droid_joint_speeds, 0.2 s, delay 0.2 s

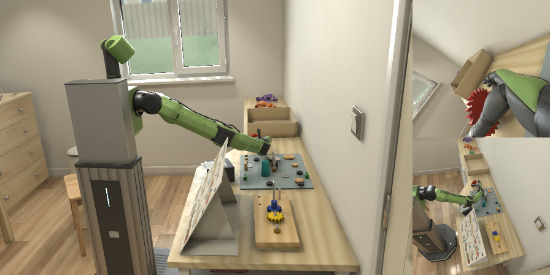R joints -14 65 57 37 156, 473 -588 76, 74 66 -15, 64 -75 -16, 96, tips 15 -19 120, 21 113 120, 4 113 122, -13 114 118. Torso joints 622. Base. Camera -1391 -736 737, 92 21 -32, 20 -98 -6

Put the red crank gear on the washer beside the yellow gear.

[0.00, 0.00, 0.00, 0.00, 0.00, 0.00, 0.000, 0.000, 0.000, 0.000, 0.000, 0.000, 0.000, 0.000, 0.000, 0.000, 0.000, 0.000, 0.000, 0.000, 0.000, 0.00]
